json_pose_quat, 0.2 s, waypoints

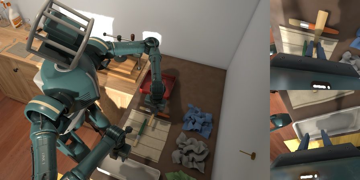R 335 -196 112, -1 0 -100, 100 -5 -1, 40. L 419 131 66, 0 1 -100, 100 -6 0, 13. Base. Camera 529 -540 1017, -21 63 -75, 95 33 1
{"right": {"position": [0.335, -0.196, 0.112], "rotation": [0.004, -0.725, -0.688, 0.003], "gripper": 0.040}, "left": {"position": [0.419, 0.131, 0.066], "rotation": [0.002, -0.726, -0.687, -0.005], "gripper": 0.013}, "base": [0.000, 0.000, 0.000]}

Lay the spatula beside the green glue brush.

{"right": {"position": [0.335, -0.196, 0.113]}, "left": {"position": [0.407, 0.113, 0.066], "rotation": [0.001, -0.726, -0.687, -0.009], "gripper": 0.000}}
